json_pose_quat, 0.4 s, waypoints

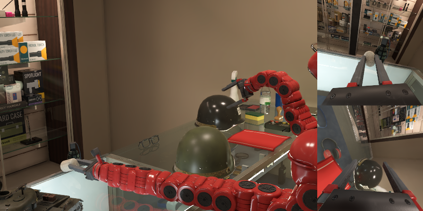R 731 -424 1180, 86 -7 -51, 47 -28 84, 80. L 983 306 1017, 100 0 -6, 2 -95 31, 27. Camera -172 1182 1577, 62 -75 -23, -77 -63 -2
{"right": {"position": [0.731, -0.424, 1.180], "rotation": [0.324, 0.704, 0.506, 0.377], "gripper": 0.080}, "left": {"position": [0.983, 0.306, 1.017], "rotation": [0.106, 0.720, 0.113, 0.677], "gripper": 0.027}}

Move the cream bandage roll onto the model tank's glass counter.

{"right": {"position": [0.731, -0.424, 1.179], "rotation": [0.323, 0.704, 0.507, 0.378]}, "left": {"position": [0.983, 0.299, 1.016], "rotation": [0.112, 0.722, 0.108, 0.674], "gripper": 0.025}}
